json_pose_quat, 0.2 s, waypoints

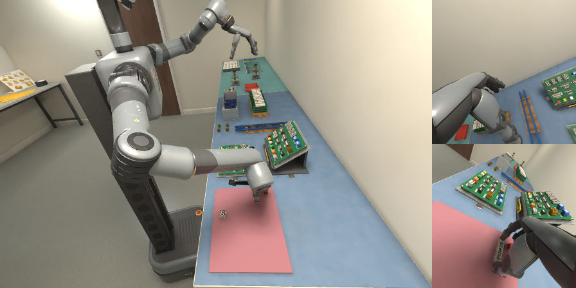R 429 -373 888, 0 0 -100, 50 87 0, 31, tips 17 13 124, 26 78 125, 6 44 70, -13 41 62. L 551 95 1322, 0 0 -100, -100 0 0, 96, tips 17 13 122, 29 -106 123, 6 -107 125, -18 -107 121. Base. Camera 221 -877 1509, 11 82 -56, 97 -22 -12
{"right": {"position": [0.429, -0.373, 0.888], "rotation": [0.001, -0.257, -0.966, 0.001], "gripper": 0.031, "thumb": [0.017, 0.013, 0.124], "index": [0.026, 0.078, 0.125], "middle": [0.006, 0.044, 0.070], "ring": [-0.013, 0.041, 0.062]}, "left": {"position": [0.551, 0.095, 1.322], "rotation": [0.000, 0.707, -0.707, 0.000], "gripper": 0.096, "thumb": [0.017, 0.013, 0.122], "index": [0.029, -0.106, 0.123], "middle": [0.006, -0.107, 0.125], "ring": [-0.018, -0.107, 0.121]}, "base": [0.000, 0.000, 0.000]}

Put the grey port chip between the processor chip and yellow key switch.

{"right": {"position": [0.431, -0.363, 0.908], "rotation": [0.001, -0.190, -0.982, 0.001], "gripper": 0.016, "thumb": [0.017, 0.016, 0.124], "index": [0.026, 0.075, 0.124], "middle": [0.006, 0.044, 0.071]}, "left": {"position": [0.551, 0.094, 1.323]}}
